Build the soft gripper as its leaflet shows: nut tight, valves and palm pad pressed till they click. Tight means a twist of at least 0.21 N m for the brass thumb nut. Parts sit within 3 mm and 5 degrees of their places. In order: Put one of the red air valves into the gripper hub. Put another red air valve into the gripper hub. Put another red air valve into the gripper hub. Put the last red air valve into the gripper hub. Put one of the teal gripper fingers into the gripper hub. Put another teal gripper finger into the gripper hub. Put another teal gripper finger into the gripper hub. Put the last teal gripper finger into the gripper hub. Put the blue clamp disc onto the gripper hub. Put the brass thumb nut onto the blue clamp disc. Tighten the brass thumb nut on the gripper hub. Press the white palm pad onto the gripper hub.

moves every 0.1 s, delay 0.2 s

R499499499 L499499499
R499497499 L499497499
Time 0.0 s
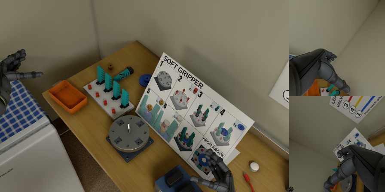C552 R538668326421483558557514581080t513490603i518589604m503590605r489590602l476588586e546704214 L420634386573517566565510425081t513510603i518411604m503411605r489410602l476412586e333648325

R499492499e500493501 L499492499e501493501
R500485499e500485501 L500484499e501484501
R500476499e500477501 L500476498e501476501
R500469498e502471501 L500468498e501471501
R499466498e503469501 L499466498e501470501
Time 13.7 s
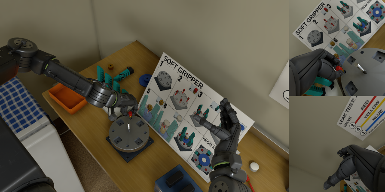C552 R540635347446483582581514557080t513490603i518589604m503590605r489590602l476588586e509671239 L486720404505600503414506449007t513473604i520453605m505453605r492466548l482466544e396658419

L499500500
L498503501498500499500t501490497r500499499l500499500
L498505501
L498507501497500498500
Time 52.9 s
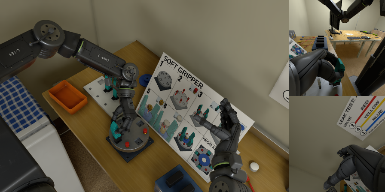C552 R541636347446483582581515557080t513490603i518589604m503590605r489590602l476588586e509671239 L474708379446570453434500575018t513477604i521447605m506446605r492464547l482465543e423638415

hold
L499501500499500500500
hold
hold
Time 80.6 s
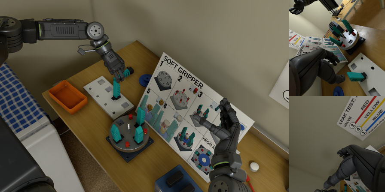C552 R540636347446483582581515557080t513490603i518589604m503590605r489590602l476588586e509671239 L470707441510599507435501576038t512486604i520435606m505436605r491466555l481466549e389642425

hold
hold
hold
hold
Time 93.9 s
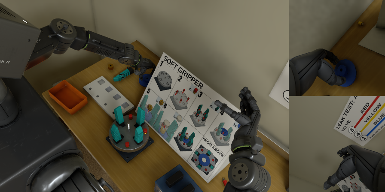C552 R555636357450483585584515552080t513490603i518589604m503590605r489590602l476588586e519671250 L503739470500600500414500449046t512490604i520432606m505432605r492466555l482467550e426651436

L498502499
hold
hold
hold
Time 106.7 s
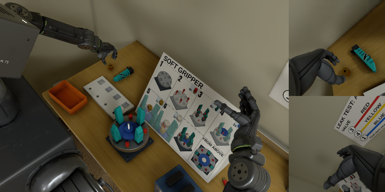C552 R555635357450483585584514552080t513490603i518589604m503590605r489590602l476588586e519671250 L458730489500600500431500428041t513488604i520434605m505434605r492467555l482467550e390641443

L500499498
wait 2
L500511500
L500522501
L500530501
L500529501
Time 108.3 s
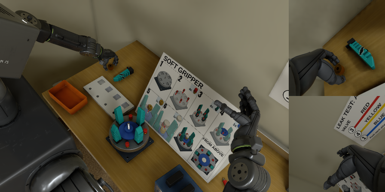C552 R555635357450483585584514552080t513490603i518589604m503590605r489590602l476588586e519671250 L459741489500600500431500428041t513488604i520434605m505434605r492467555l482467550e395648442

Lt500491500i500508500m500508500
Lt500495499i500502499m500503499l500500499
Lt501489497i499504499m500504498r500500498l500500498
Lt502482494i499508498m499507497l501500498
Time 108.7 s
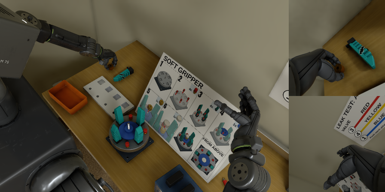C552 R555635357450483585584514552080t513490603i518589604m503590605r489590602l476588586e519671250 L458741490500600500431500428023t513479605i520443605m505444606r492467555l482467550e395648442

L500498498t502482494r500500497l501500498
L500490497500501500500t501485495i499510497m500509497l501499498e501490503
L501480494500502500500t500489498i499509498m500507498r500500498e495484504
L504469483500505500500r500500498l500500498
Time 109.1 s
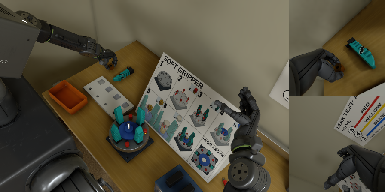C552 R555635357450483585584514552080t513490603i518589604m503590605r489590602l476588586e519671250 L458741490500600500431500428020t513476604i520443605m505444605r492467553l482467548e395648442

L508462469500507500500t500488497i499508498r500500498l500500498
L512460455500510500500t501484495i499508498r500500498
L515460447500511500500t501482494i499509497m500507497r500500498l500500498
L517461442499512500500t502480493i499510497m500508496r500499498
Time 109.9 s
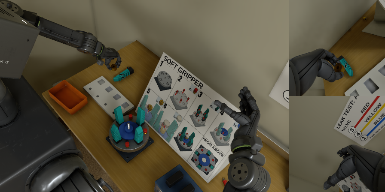C552 R555635357450483585584514553080t513490603i518589604m503590605r489590602l476588586e519671250 L466720467500600501419500441019t513476604i520444605m505445604r492466548l482466543e384637442

L518467437499512500500
L518469437500512500500
L518469436500513500500r499499499
L518470436499513500500
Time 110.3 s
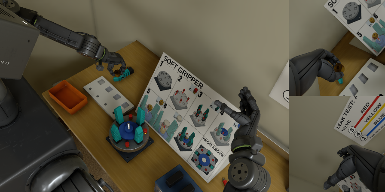C552 R555635357450483585584514552080t513490603i518589604m503590605r489590602l476588586e519671250 L472710448500600500412500452020t513477604i520444605m505445604r492465548l482465543e383634443

L518471436499512500500e524493504
L518473435499512500500e530493504
L519475435500512500500e538494503
L519477435500512500500e542495502
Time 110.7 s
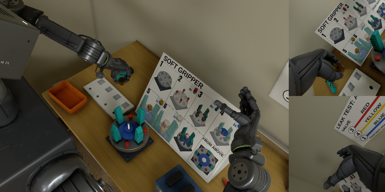C552 R555635357450483585584514552080t513490603i518589604m503590605r489590602l476588586e519671250 L478701428500600500407500464020t513477604i520444605m505445604r491464547l482465543e387632444

L518482438500512500500e545496500
L514490449499510500500
L510498463499507500500
L505501478
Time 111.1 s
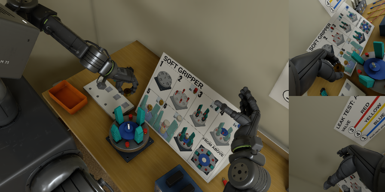C552 R555636357450483585584514552080t513490603i518589604m503590605r489590602l476588586e519671250 L484694409500600501403500476020t513477604i520444605m505445604r491464547l482465543e399631445

hold
hold
L498500499
hold
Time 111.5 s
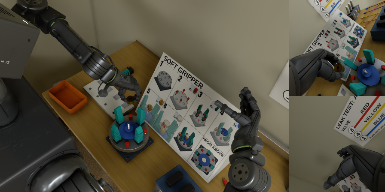C552 R555636357450483585584515552080t513490603i518589604m503590605r489590602l476588586e519671250 L487694401500600500402500480020t513477604i520444605m505445604r491464547l482465543e407631444

Li498511497m500508498
hold
hold
hold
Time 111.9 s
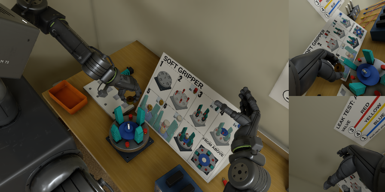C552 R555636357450483585584514552080t513490603i518589604m503590605r489590602l476588586e519671250 L487694401500600500402500481020t513477604i520444605m505445605r491464547l482465543e407632444

L498499500
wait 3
B500497504
L499500500 B498486515
B497472532
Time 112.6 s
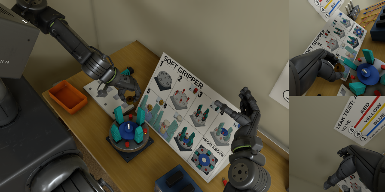C552 R555636357450483585584514553080t513490603i518589604m503590605r489590602l476588586e519671250 L486694401500600500402500480020t513477604i520444605m505445605r491464547l482465543e407632444

B496459546
L503498494501501500500 B496451555
B496447558
B496450556
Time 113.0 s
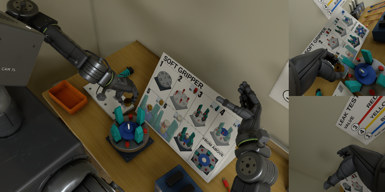C552 R557635361442483579578514560080t513490603i518589604m503590605r489590602l476588586e529671250 L484695398500600499404500471020t513477604i520444605m505445605r491464547l482465543e402632435

B497458548
B497470534
B499485517
hold
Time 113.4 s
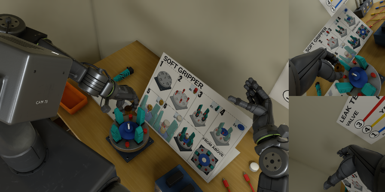C552 R563636364431482570568514572080t513490603i518589604m503590605r489590602l476588586e551671252 L485694390500600500409500458020t513477604i520444605m505445605r491464547l482465543e396632414

hold
hold
hold
hold
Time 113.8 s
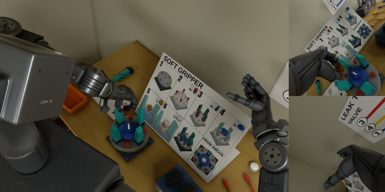C552 R561635366429483569567514573080t513490603i518589604m503590605r489590602l476588586e555671253 L483695391500600500410500456020t513477604i520444605m505445605r491464547l482465543e395632410

L501499497
hold
hold
hold
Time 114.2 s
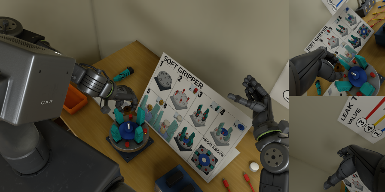C552 R562636365429483569567515573080t513490603i518589604m503590605r489590602l476588586e555671253 L484694390500600500410500456020t513477604i520444605m505445605r491464547l482465543e396632411

hold
hold
hold
L499490499500495500500
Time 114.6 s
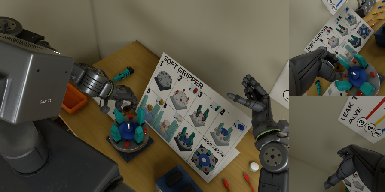C552 R562635365429483569567514573080t513490603i518589604m503590605r489590602l476588586e555671253 L484695391500600500410500456020t513477604i520444605m505445605r491464547l482465543e396632411

L499482498500491500500
L499484496500487500500
L500496494500485499500
L500515494500484500500
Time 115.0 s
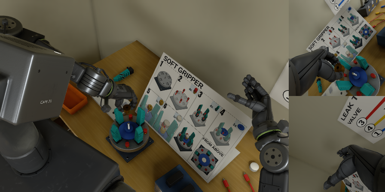C552 R562636365429483569567514573080t513490603i518589604m503590605r489590602l476588586e555671253 L484692390500600500413500451020t513477604i520444605m505445605r491464547l482465543e396631411

L500531496501484500500
L500539498501488500500e516526499
L499540499e510524498
L498532499e506517498
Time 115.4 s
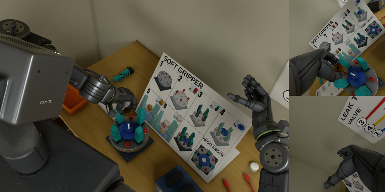C552 R562636365429483569567514573080t513490603i518589604m503590605r489590602l476588586e555671253 L484696389500600500422500437020t513477604i520444605m505445605r491464547l482465543e400634411

L498522499
L498512499
hold
hold
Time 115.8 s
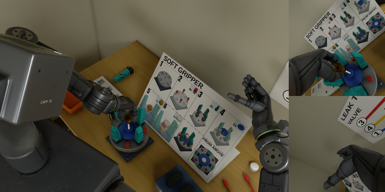C552 R562636365429483569567515573080t513490603i518589604m503590605r489590602l476588586e555671253 L484706389500600501425501434020t513477604i520444605m505445605r491464547l482465543e403641410

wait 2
L499501499
L499502499501500499500
L499504499
L499505499
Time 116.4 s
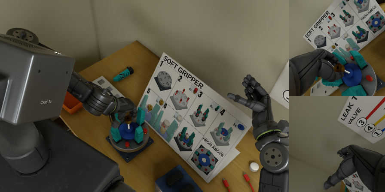C552 R562636365429483569567514573080t513490603i518589604m503590605r489590602l476588586e555671253 L484707389500600501425501434020t513477604i520444605m505445605r491464547l482465543e403642410

L499505499
L499505499
hold
hold
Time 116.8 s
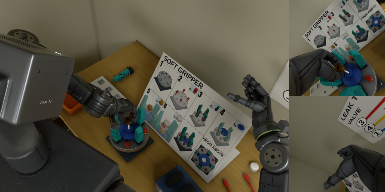C552 R562636365429483569567514573080t513490603i518589604m503590605r489590602l476588586e555671253 L484709389501600501425502434020t513477604i520444605m505445605r491464547l482465543e404643410

hold
hold
L499500499
L499502499
L499504499
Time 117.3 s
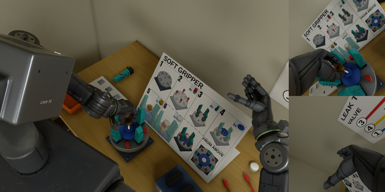C552 R562636365429483569567514573080t513490603i518589604m503590605r489590602l476588586e555671253 L484710389501600501425502434020t513477604i520444605m505445605r491464547l482465543e404643410

L499505500
L499506500
L499506500t501482494
L499506499
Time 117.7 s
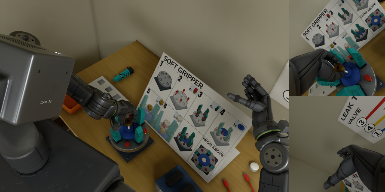C552 R562636365429483569567514573080t513490603i518589604m503590605r489590602l476588586e555671253 L485711389501600501425502434020t513477604i520444605m505445605r491464547l482465543e404644410

L499506499
L499507499
L499507500
L498507500
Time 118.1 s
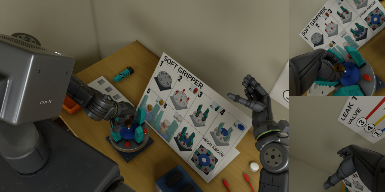C552 R562636365429483569567515573080t513490603i518589604m503590605r489590602l476588586e555671253 L485713389501600501425502434020t512477604i520444605m505445605r491464547l482465543e404646409

L498506500
L498506499
hold
L499502499
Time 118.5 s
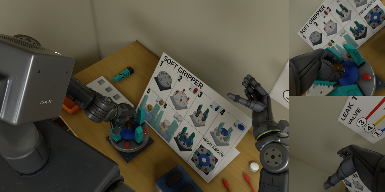C552 R562636365429483569567514573080t513490603i518589604m503590605r489590602l476588586e555671253 L485716389501600502425502434020t512477604i520444605m505445605r491464547l482465543e404647409

hold
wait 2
Le495509497
Le489521492
Le483530488
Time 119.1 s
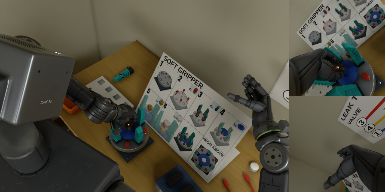C552 R562636365429483569567514573080t513490603i518589604m503590605r489590602l476588586e555671253 L485717389501600501425502434020t512477604i520444605m505445605r491464547l482465543e404648409

Le482535485
L499499500501502499500e482532485
L499499500501509499500e485519489
L499499500501519500500
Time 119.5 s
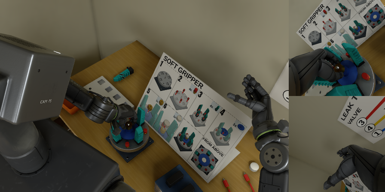C552 R562635365429483569567515573080t513490603i518589604m503590605r489590602l476588586e555671253 L485717389501600501425501434020t512477604i519444605m505445605r491464547l482465543e400655406

L499500500501537501500
L498500499501553501500
L498500498500564501500e494454515
L498500498499568501500
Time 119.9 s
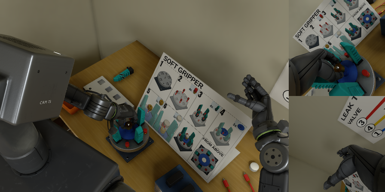C552 R562635365429483569567514573080t513490603i518589604m503590605r489590602l476588586e555671253 L485717389501600502415502448020t513477604i519444605m505445605r491464547l482465543e395658404

L498500499499564500500e522447517
L498499501500559500500i499511496m500510496
L498499502501557500500
L498499501501561500500t505483494
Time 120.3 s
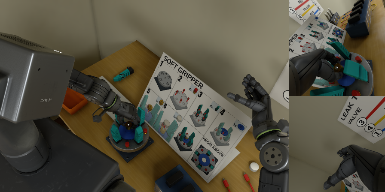C552 R562636366429483569567515573080t513490603i518589604m503590605r489590602l476588586e555671253 L485717388499600502401499516020t510476604i519444605m505444605r491464547l482465543e396643409

L498499500499566500500
L498499499498570501500
L498499499498571501500e552510497
L497499498499572501500e559502495
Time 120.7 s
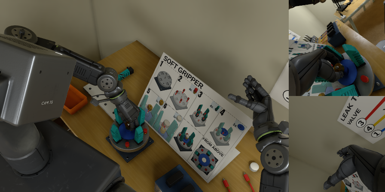C552 R563636365430482569567514573080t513490603i518589604m503590605r489590602l476588586e555671253 L485717389500600504431497572020t513476604i520443605m505444605r491464547l482465543e404640410

L497499498499560501500e554493495
L497499499500539501500
L497499499500519501500
hold
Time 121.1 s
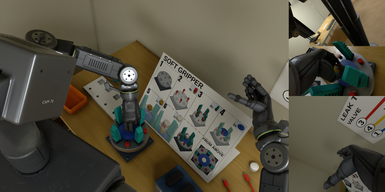C552 R563636365430483569567515573080t513490603i518589604m503590605r489590602l476588586e555671253 L485717389502600502499498600020t512477604i519444605m505445605r491464547l482465543e419643410

L496499500
hold
hold
L498499499500500499500
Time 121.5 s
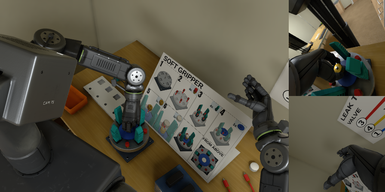C552 R562636365429483569567515573080t513490603i518589604m503590605r489590602l476588586e555671253 L485717389502600501516498599020t512477604i519445605m505445605r491464547l482465543e424641409

hold
hold
hold
hold
hold
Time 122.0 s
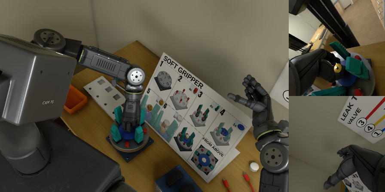C552 R562636365429483569567515573080t513490603i518589604m503590605r489590602l476588586e555671253 L485717389502600501517499599020t512477604i520445605m505446605r491464547l482465543e424641409

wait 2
L498499500500500500500t502486496i499507498m500505498
Lt500496499i500502499m500502499
Lt500501500i500499500m500499500
Lt500501500i500499500m500499500
Lt500502500i500498500m500498500
Lt500502500i500498500m500498500
Lt500504500i500496500m500496500
Li500498500
Lm500497500r500501502l500501502
Li500499500m500498500r500502505l500502505
